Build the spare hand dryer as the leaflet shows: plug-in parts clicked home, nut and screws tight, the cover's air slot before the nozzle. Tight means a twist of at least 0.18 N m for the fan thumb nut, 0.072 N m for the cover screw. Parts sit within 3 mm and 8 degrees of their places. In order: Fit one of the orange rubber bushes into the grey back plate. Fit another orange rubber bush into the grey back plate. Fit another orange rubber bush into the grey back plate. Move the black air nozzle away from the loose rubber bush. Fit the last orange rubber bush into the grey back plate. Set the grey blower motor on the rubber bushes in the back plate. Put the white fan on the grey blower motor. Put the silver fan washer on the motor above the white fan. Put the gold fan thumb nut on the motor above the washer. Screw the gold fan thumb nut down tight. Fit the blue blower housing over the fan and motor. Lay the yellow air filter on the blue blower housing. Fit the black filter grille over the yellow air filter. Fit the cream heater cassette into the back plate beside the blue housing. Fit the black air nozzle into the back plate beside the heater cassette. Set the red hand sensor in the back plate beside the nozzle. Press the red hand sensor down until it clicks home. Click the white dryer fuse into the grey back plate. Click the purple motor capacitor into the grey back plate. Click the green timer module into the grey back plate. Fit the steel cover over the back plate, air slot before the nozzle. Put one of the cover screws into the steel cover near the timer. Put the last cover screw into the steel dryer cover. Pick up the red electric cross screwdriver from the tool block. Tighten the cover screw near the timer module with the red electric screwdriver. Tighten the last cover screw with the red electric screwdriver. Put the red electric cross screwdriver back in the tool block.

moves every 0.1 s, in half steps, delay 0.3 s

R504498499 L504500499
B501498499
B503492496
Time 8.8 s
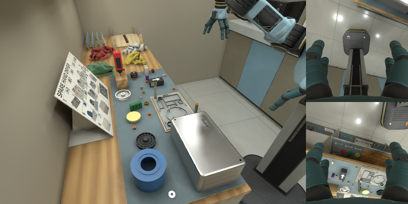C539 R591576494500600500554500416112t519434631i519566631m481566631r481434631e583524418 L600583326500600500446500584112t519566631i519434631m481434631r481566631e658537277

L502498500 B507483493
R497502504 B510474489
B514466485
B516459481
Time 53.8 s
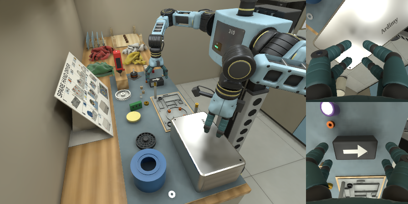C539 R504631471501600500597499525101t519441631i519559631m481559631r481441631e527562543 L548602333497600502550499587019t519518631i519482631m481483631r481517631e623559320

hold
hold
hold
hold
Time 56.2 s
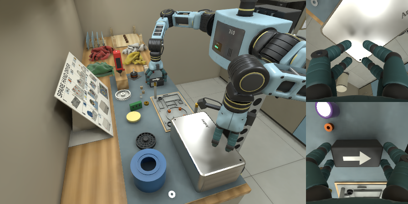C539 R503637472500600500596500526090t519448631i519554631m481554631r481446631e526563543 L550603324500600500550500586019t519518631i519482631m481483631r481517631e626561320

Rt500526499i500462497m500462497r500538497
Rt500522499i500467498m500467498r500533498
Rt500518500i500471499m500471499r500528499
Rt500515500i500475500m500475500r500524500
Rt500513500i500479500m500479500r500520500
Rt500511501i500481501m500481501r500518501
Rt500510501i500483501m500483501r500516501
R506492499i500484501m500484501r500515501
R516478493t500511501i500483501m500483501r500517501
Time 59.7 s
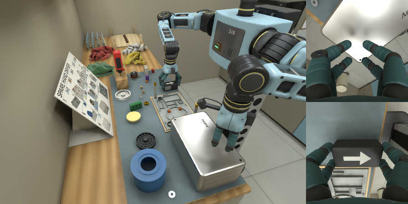C539 R524637459500600499596500527084t519451631i519551631m481551631r481450632e521565534 L550603324500600500550500586019t519518631i519482631m481483631r481517631e625561320

Rt500496500i500504500m500504500r500496500
Rt500494500i500505500m500505500r500494500
Rm500505500
Ri500502500m500502500r500497500
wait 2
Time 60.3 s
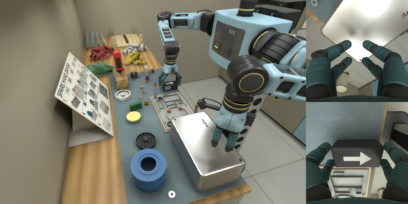C539 R524637459500600499596500527096t519444631i519556631m481556631r481445632e521566534 L550603324500600500550500586019t519518631i519482631m481483631r481517631e625561320

R500478502e500484502
R500458502t500505500i500494500m500495500r500505500
R491448506498500500500t500511500i500488500m500489500r500511500
R484456511496502499500t500511500i500488500m500489500r500511500
R470468517492502499500t500511500i500488500m500489500r500510500
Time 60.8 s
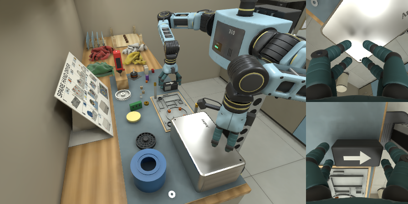C539 R524635459500600499596500527098t519443631i519557631m481557631r481443631e521565535 L550603324500600500550500586019t519518631i519482631m481483631r481517631e626561320

R461476521490504498500t500511500i500488500m500489500r500510500
R455484524489504496500t500511500i500488500m500489500r500511500 L502498502
R452490526489504496500t500511500i500488500m500489500r500511500
R452494526489504496500t500512500i500488500m500489500r500511500
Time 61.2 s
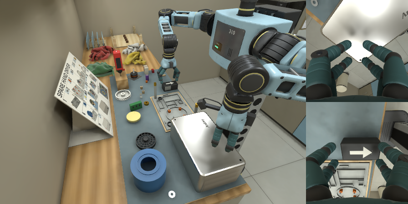C539 R521629461500600497597501526071t519457632i519544631m481545631r481455632e523562537 L550603324500600500550500586019t519518631i519482631m481483631r481517631e626561320

R452496526488504498500t500512500i500488500m500488500r500512500
R452498526488504498500t500506500i500490500m500488500r500513500
R452500526488504498500t500506500i500494500m500494500r500506500
R452504526488504498500t500502499i500499499m500497499r500503499
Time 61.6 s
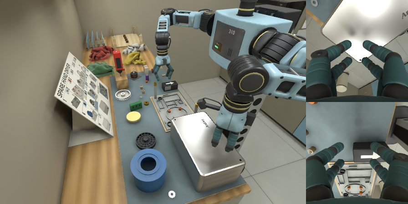C539 R513627464503599490597500524042t519471632i519530631m481532632r481468632e527562544 L550603324500600500550500586019t519518631i519482631m481483631r481517631e626561320

R452506526488504498500t500507498i500492498m500492498r500508498
R452508526488504498500t500501500i500498500m500497500r500503500
R452510526488504500500
R455512524488504500500i500502501
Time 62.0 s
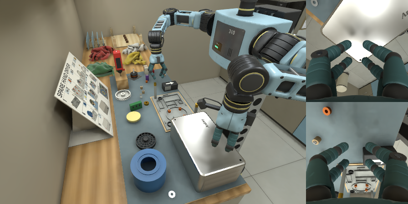C539 R505627468504599484598500522028t519478631i519523631m481524631r481476631e530562548 L550603324500600500550500586019t519518631i519482631m481483631r481517631e626561320

R455514524488504500500
R459516523488504498500
R461518521490502498500
R468522518492502499500
